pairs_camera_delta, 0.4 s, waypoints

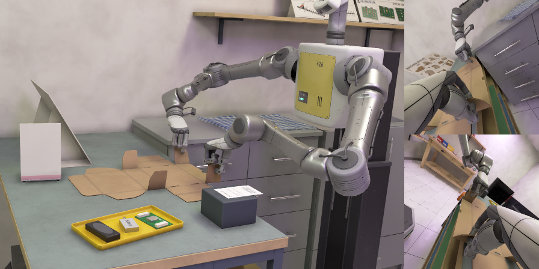R -80 73 1861, -4 100 5, 27 6 -96, 0, tips 18 42 122, 19 58 123, 7 48 67, -11 46 61. L 41 126 1649, -19 93 32, 66 36 -66, 0, tips 19 -44 121, 19 -58 123, 7 -48 68, -11 -46 61. Base. Camera 522, 6 -97 -22

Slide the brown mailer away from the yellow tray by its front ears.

R: position x=-1 y=+1 z=+2 rotation rx=+0.3 ry=+0.1 rz=+0.0 thumb thumb_x=+1 thumb_y=+11 thumb_z=-5 index index_x=+2 index_y=-10 index_z=-5 middle middle_x=+0 middle_y=+0 middle_z=+0 ring ring_x=+0 ring_y=+0 ring_z=+0 | L: position x=-1 y=+0 z=+2 rotation rx=+0.0 ry=-0.2 rz=+0.0 thumb thumb_x=+1 thumb_y=-9 thumb_z=-4 index index_x=+2 index_y=+9 index_z=-5 middle middle_x=+0 middle_y=+0 middle_z=+0 ring ring_x=+0 ring_y=+0 ring_z=+0 | base forward=+0 left=+0 turn_left=+0.0
